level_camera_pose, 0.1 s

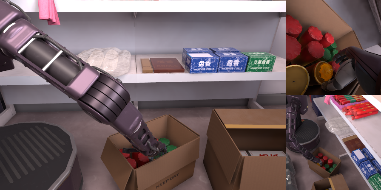R 54 580 578, 18 98 0, 27 -5 96, 63, tips 12 2 104, 17 77 105, 3 77 105, -10 78 102, -23 79 90. Camera 765, 0 45 90, 100 0 0
R513645394518598500527495596063t500500500i500500500m500500500r500500500l500500500

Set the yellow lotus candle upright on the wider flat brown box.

R513649395519598500526495597063i500500499
